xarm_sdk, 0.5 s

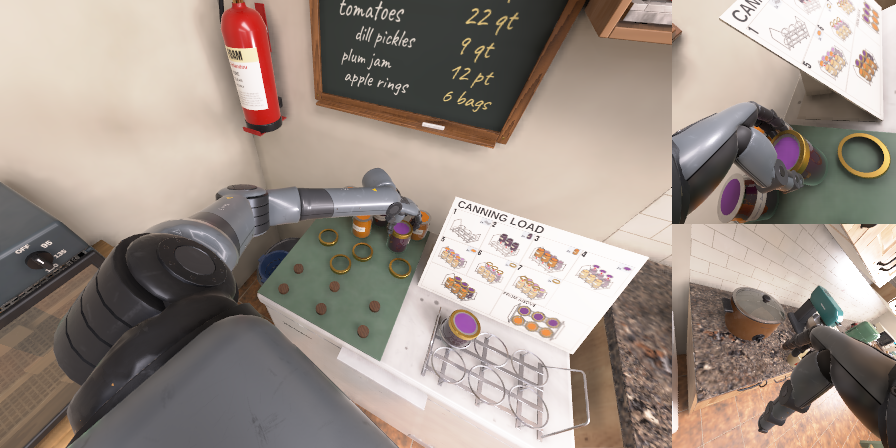R 427 -500 443, 2 -1 -100, 82 -57 2, 96, tips 17 -13 122, 29 106 123, 6 107 125, -18 107 121. L 660 237 109, 1 1 -100, -84 55 0, 64, tips 17 -6 123, 27 -87 125, 6 -87 124, -14 -43 56. Base. Camera 106 50 741, 51 43 -75, 65 -76 0
right.set_servo_cartesian([426.6, -500.1, 443.3, 178.6, -0.1, 54.9])
right.set_gripper_position(850)
right.move_thumb(16.8, -12.7, 121.9)
right.move_index(29.1, 106.0, 123.5)
right.move_middle(5.6, 107.0, 124.6)
right.move_ring(-18.0, 106.8, 121.1)
left.set_servo_cartesian([660.4, 236.5, 109.1, -179.9, 1.0, -123.3])
left.set_gripper_position(569)
left.move_thumb(16.9, -6.4, 123.3)
left.move_index(27.2, -87.0, 124.5)
left.move_middle(5.6, -87.4, 124.0)
left.move_ring(-13.6, -42.8, 56.2)
base.move(0.0, 0.0, 0.0)

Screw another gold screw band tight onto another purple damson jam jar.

right.set_servo_cartesian([429.1, -499.7, 442.7, 178.7, 0.0, 54.9])
left.set_servo_cartesian([659.1, 240.6, 98.7, -180.9, -0.2, -163.3])
left.set_gripper_position(439)
left.move_thumb(19.5, -40.8, 117.7)
left.move_index(26.3, -71.5, 123.9)
left.move_middle(5.6, -69.7, 121.3)
left.move_ring(-13.5, -42.7, 56.2)
